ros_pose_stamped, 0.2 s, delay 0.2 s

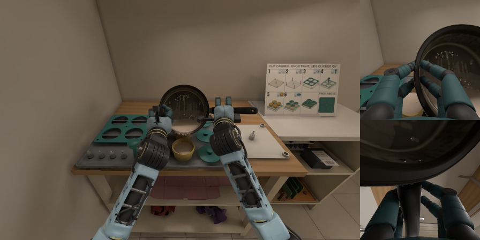R 645 -173 609, 98 -21 4, -1 16 99, 0, tips 19 -6 131, 19 7 130, -19 7 131, -19 -6 131. L 617 71 589, 100 0 3, 0 -100 0, 0, tips 18 6 130, 19 -6 130, -19 -6 130, -19 6 130. Base. Head 0 34. Camera 143 0 871, 82 0 -57, 0 -100 0
right_pose: {position: {x: 0.6450, y: -0.1726, z: 0.6085}, orientation: {x: 0.502, y: 0.476, z: 0.410, w: 0.595}}
right_gripper: {position: 0.0000}
right_thumb: {thumb_x: 0.0186, thumb_y: -0.0063, thumb_z: 0.1312}
right_index: {index_x: 0.0186, index_y: 0.0069, index_z: 0.1300}
right_middle: {middle_x: -0.0186, middle_y: 0.0066, middle_z: 0.1305}
right_ring: {ring_x: -0.0186, ring_y: -0.0064, ring_z: 0.1305}
left_pose: {position: {x: 0.6169, y: 0.0711, z: 0.5887}, orientation: {x: -0.697, y: -0.002, z: -0.717, w: 0.001}}
left_gripper: {position: 0.0000}
left_thumb: {thumb_x: 0.0184, thumb_y: 0.0063, thumb_z: 0.1305}
left_index: {index_x: 0.0186, index_y: -0.0061, index_z: 0.1304}
left_middle: {middle_x: -0.0186, middle_y: -0.0057, middle_z: 0.1304}
left_ring: {ring_x: -0.0186, ring_y: 0.0064, ring_z: 0.1304}
base: {forward: 0.0000, left: 0.0000, turn_left: 0.000}
head: {pan: 0.001, tilt: 0.599}

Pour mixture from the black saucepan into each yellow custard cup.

right_pose: {position: {x: 0.6445, y: -0.1722, z: 0.6094}, orientation: {x: 0.504, y: 0.475, z: 0.410, w: 0.594}}
right_thumb: {thumb_x: 0.0186, thumb_y: -0.0026, thumb_z: 0.1297}
right_index: {index_x: 0.0186, index_y: 0.0036, index_z: 0.1286}
right_middle: {middle_x: -0.0186, middle_y: 0.0034, middle_z: 0.1287}
right_ring: {ring_x: -0.0186, ring_y: -0.0033, ring_z: 0.1286}
left_pose: {position: {x: 0.6163, y: 0.0708, z: 0.5894}, orientation: {x: -0.696, y: -0.002, z: -0.719, w: 0.002}}
left_thumb: {thumb_x: 0.0192, thumb_y: -0.0155, thumb_z: 0.1182}
left_index: {index_x: 0.0186, index_y: 0.0309, index_z: 0.0975}
left_middle: {middle_x: -0.0196, middle_y: 0.0302, middle_z: 0.1018}
left_ring: {ring_x: -0.0196, ring_y: -0.0305, ring_z: 0.0994}
